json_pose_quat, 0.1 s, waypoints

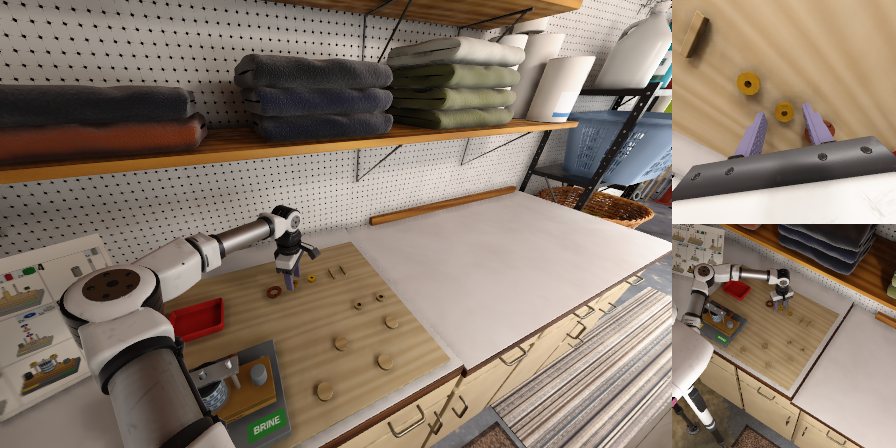R 791 -115 38, 0 0 -100, -83 56 0, 50. Base. Camera 253 -35 557, 79 -33 -51, -39 -92 0
{"arm": {"position": [0.791, -0.115, 0.038], "rotation": [0.001, -0.469, 0.883, 0.000], "gripper": 0.050}, "base": [0.000, 0.000, 0.000]}

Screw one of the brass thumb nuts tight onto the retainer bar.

{"arm": {"position": [0.791, -0.114, 0.027], "rotation": [0.000, -0.466, 0.885, -0.001]}}
